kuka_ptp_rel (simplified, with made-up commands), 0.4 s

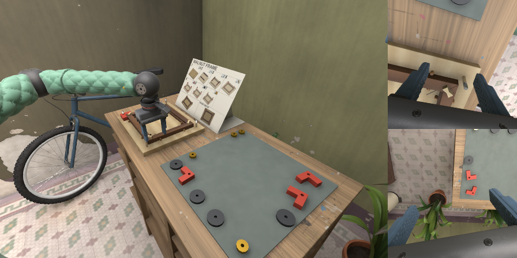R joints 125 60 -92 98 -67 116 -137, 678 -419 483, 0 0 -100, 0 100 0, 110. L joints 88 52 -86 121 -90 93 -35, 659 198 93, 0 0 -100, -97 23 0, 69. Torso joints 604. Base. Camera 284 -330 519, 64 55 -54, 64 -77 -3

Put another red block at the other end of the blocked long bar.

R: PTP_REL {A1 0.17, A2 -0.12, A3 0.06, A4 -0.18, A5 0.11, A6 0.20, A7 0.01}
L: PTP_REL {A1 0.77, A2 -11.00, A3 -0.84, A4 0.59, A5 -0.09, A6 -0.15, A7 12.77}
SET_torso({t1 -2.7})
